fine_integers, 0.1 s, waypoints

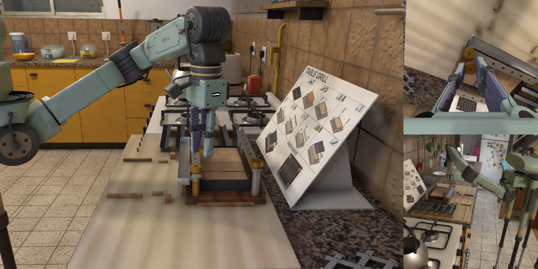R 660 -226 139, 0 0 -100, -20 98 0, 23. Base. Camera 481 -860 401, 25 91 -34, 97 -26 1
66021,-22575,13923,3222,-31204,34,2266,0,0,0

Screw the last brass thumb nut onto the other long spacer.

68732,-19262,14523,7797,-30377,-91,1318,16,110,2
